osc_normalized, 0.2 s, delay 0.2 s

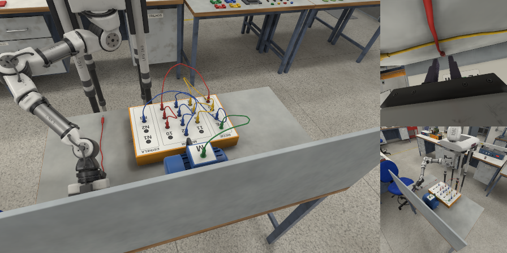R 901 -128 30, 84 -7 -54, 9 100 1, 24. Base. Camera 1209 53 746, -63 23 -74, 29 96 5

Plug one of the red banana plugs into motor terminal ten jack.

[0.003, 0.000, -0.012, 0.000, 0.003, -0.010, 0.57, 0.000, 0.000, 0.000]
